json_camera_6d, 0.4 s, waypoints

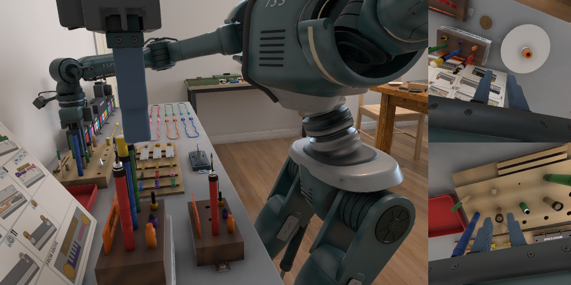R -359 18 865, 5 95 31, -20 -29 93, 26. L -67 -18 275, 3 95 31, 24 30 -92, 27. Base. Camera 354, -5 -95 -30
{"right": {"position": [-0.359, 0.018, 0.865], "rotation": [-0.978, 0.114, -0.177, -0.203, -0.293, 0.934], "gripper": 0.026}, "left": {"position": [-0.067, -0.018, 0.275], "rotation": [0.970, -0.105, 0.219, 0.241, 0.296, -0.924], "gripper": 0.027}, "base": [0.000, 0.000, 0.000]}

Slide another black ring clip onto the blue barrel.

{"right": {"position": [-0.358, 0.025, 0.867], "rotation": [-0.978, 0.114, -0.176, -0.203, -0.293, 0.934], "gripper": 0.026}, "left": {"position": [-0.067, -0.018, 0.275], "rotation": [0.970, -0.105, 0.219, 0.241, 0.296, -0.924], "gripper": 0.027}, "base": [0.000, 0.000, 0.000]}
